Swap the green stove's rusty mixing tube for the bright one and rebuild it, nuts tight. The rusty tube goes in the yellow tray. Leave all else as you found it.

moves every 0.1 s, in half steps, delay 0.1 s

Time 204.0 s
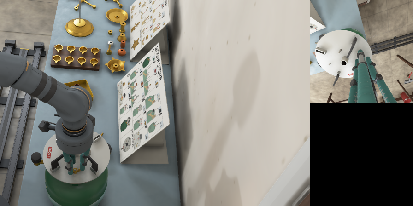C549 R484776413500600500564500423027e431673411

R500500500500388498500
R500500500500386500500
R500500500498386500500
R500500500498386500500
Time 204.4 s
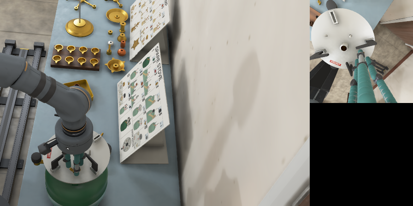C549 R484776413500600500600500500027e431674411

R500510500500414500500
R500530498500460500500
R501534496
hold
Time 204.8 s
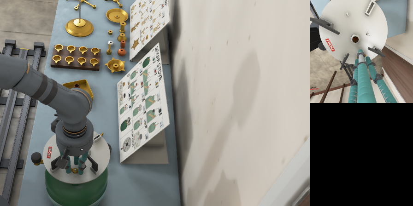C549 R483780413499600500587500549027e433675410

R500502500
hold
hold
R500500500500500500482
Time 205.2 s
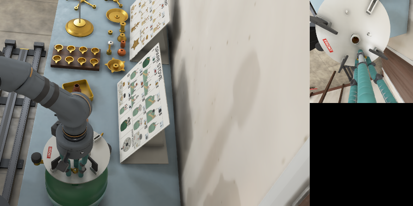C549 R484781413500600500587500549027e433675410

hold
hold
hold
hold
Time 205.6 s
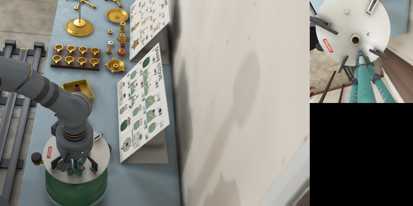C549 R484781413500600500587500549017e433675410

hold
hold
hold
R500500498498524500500e495504497
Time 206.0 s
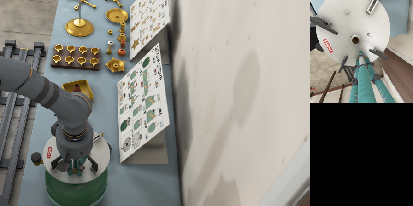C549 R484781413500600501587500549016e433675410

R500500500498564500500
R500500500500592500500
R500500500500602500500
R500500500500604500500
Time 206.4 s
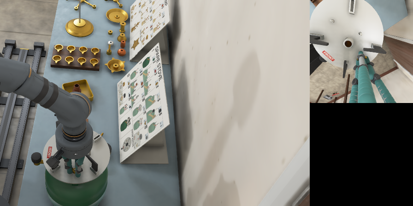C549 R483781413500600500600500498016e433676410

R500500500500602500500
R500500500500602502500
R500500502502602501500
R500500502502602501500
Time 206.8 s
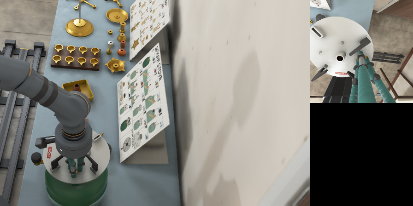C549 R483781413500600500569499428016e433675411

R500500502502602501500
R502500501502602501500e501502498
R502500501502604501500
R502500501502604500500
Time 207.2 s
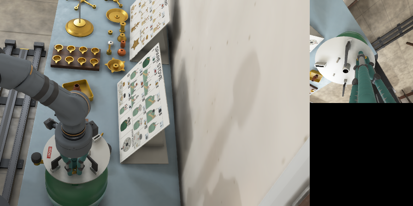C549 R483781413500600499498499400016e434675412

R502500501502604500500
R502500501504592499500
R502500501504574499500
R502500500502562500500
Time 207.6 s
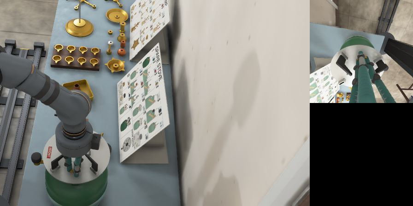C549 R483781414500600499431499427016e434674412

R504500499502558500500
R504500499502558500500
R504500499502558500500
R504500499504558499500
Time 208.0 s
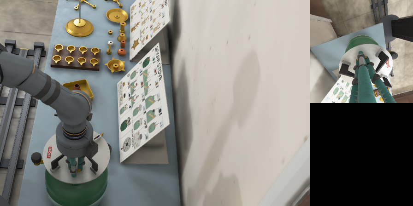C549 R483781414500600499406499465016e435674413

R504500499504556499500e496502493
R504500499502556500500
R504500499501558498500
R504500499501558498500
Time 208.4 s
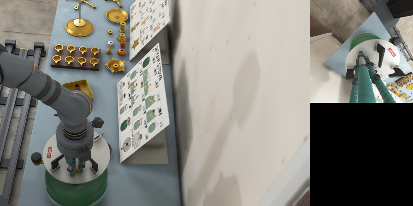C549 R484781414499600499400499508016e435674413

R504500499501558498500
R504500499501560498500
R504500499501560498500
R504500499501544498500
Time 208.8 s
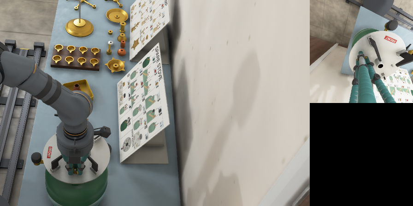C549 R484781414499600499414500551016e435673414

R502500500501522498500
hold
hold
R501500498501524498500
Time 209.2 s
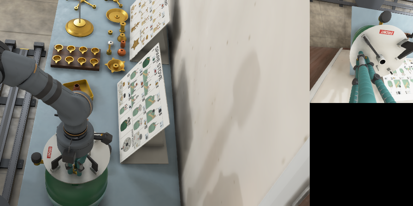C549 R484781414499600499422500563016e435673414

R501500498501544498500
R501500498501532498500
hold
R502500500501506498500
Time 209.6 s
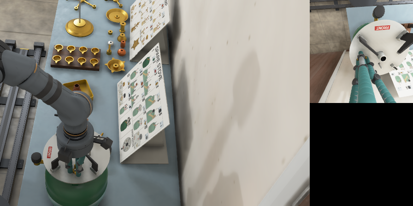C549 R484781413499600500436500577016e436673414

hold
hold
R501500498501524498500
R501500498501544498500
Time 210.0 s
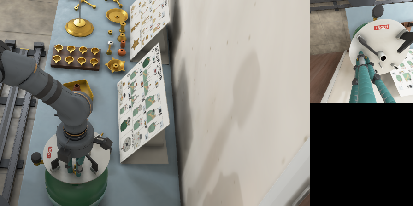C549 R484781413499600500439500579016e436673414

R501500498501534498500
hold
hold
R502500500501504498511
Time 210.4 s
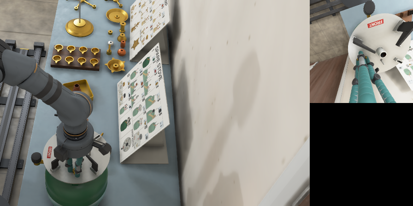C549 R484781413500600500453500588016e436673414

hold
hold
R500500500500502500500
R500494500e497502495
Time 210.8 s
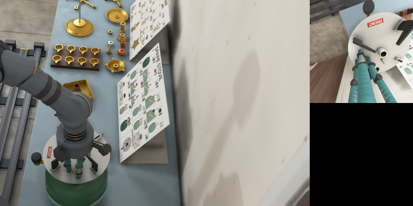C549 R484781413500600500455500589027e435673414

R500470500
R498442500500498500500
R499416504500490500500
R502406518500480500500
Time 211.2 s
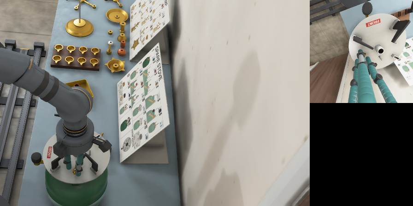C549 R484772413500600500454500589027e430670414

R508424556500460500500
R513454594499440502500
R519480617499426502500
R521496625499418502500
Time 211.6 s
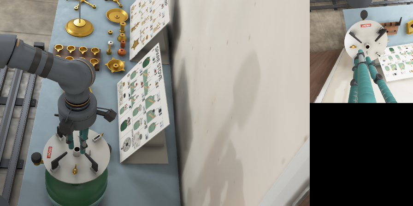C549 R487757427501600500426500567027e430669422

R519502615500416500500
R516504605500416500500
R515508599500418500500
R514518597502418500500
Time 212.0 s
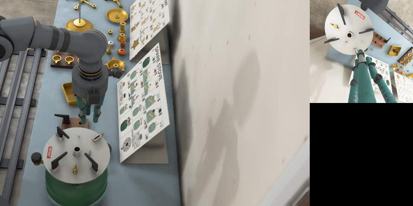C549 R491758452500600499400500509027e437672435

R514532589502418500500
R514542581501418498500
R512554571501418498500
R509566562501418498500
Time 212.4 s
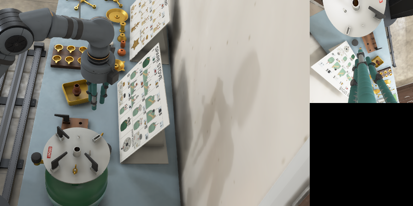C549 R494764470499600499411499455027e443676444

R509578551501418498500e529538532
R508584541502418500500
R507590529502418500500
R506596525501416498500
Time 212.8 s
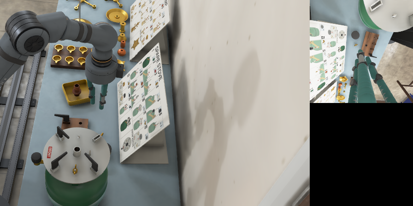C549 R496784482499600499463499407027e452686454

R506602523501418498500
R506608523501418498500
R506616525501420498500
R506618525501424498500
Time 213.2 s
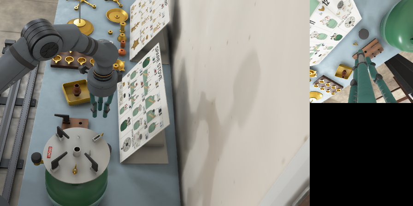C549 R497807488500600499525499403027e459700462

R505612521502436500500
R504600516502452500500
R504584509501470498500
R505564503501488498500
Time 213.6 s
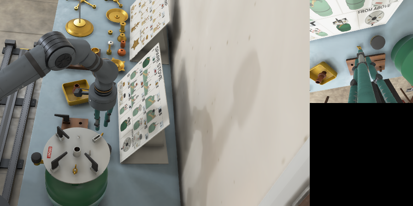C549 R497831493499600499564500424027e465716469

R502536500501496498500
hold
hold
hold
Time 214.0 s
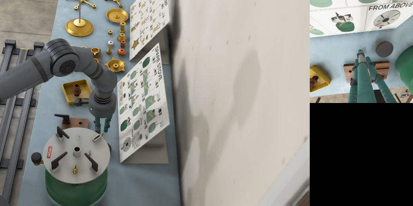C549 R498837493500600500567500426027e466719470

R501512498
R501524498
R502528500
R500528500
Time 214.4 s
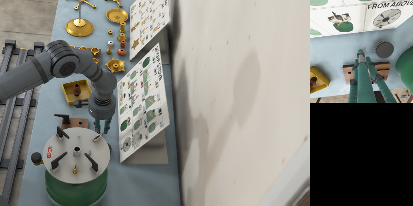C549 R498841492500600500567500426027e466722470

R500524498
R502520500
R502510500
R498504500
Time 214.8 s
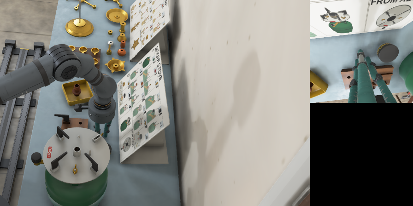C549 R498846492500600500567500426027e467726470

R498500500
hold
R500500500500500500482
hold
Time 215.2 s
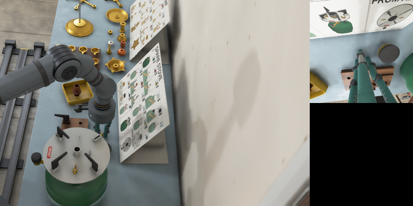C549 R498846492500600500567500426027e467725471

hold
hold
hold
hold
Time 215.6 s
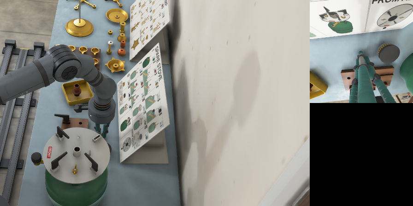C549 R498846492500600500567500426017e467725471

hold
hold
R500496500
R500470500500498500500
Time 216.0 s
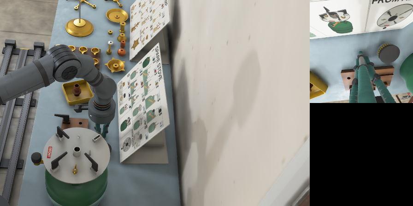C549 R498845492500600500567500426016e467725471

R499440496500492500500
R497414488500476500500e481434476
R493400479500458502500e477424465
R490390469499444502500e474416461
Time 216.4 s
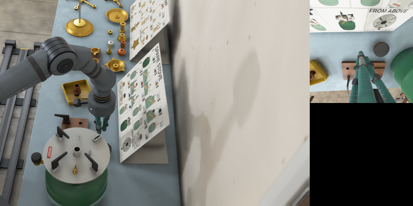C549 R498831491501600501576499436016e464716467

R489384464498432500500e468414456
R486382462498422500500e463418454
R486384460497418503500
R486388462496416501500
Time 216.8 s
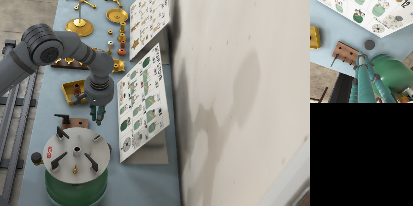C549 R495802482501600501600499492016e454692455

R489392464498416500500
R488392462498416500500
R487392458496416501500
R483394449496416501500
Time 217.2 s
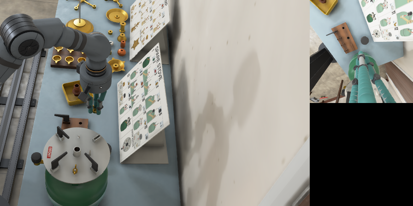C549 R492780475501600501589498546016e447682447

R479400435498418500500
R474426416499426502500
R470456405497434503500
R473494408498448500500
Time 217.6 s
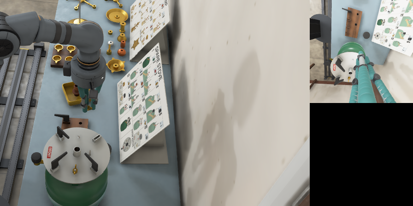C549 R486761456501600501543499590016e433671432

R476524423498462500500
R486546454498480500500
R498558484498494500500
R502556500
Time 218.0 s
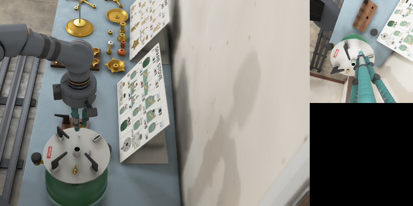C549 R483770445500600500526500597016e432671426

R500544502
R500522500
R498506499
hold
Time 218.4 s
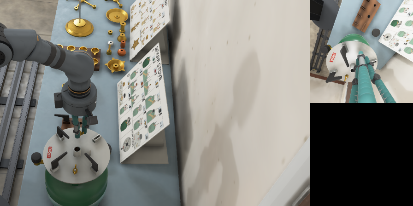C549 R483776445500600500526500596016e434673427

hold
R500504500500486500500
R500510500500476500500
R500512500500484500500
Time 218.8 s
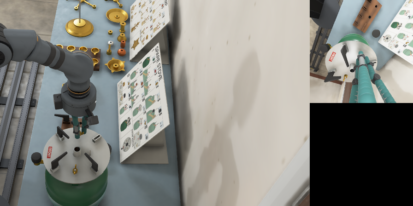C549 R483777446500600500517500599016e434673427

R502510500
R500508500
R500508500
R500510500
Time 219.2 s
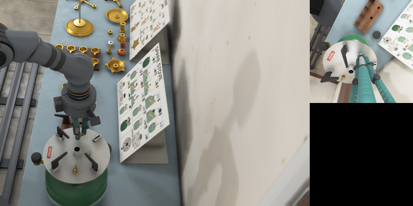C549 R483779446500600500515500599016e435674428

hold
hold
hold
R502504500
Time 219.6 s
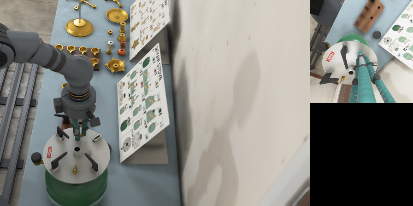C549 R483779446500600500515500599016e435674428

R500508500
R500508500
hold
hold
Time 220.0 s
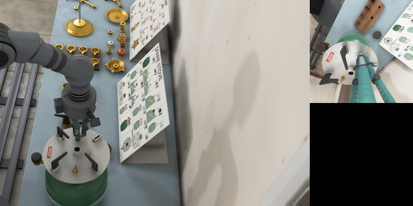C549 R483780446500600499515501599016e436674428

R502504500502546500500
R502504500502592500500
R502504500502606500500
R502504500502610500500e499504494
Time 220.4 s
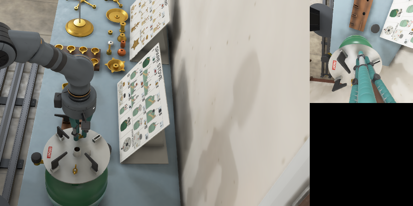C549 R483780446500600499564501577016e436674428

R502504500502610500500
R502504500504608499500
R502504500502610500500
R501504498502610500500
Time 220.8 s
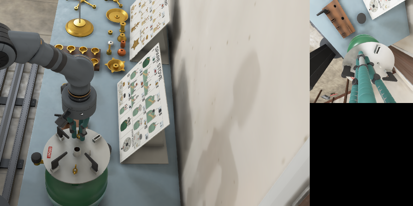C549 R483780445500600499600500504016e436674428

R501504498504610499500
R501504498502610500500
R500504498502610500500
R500504498502610500500
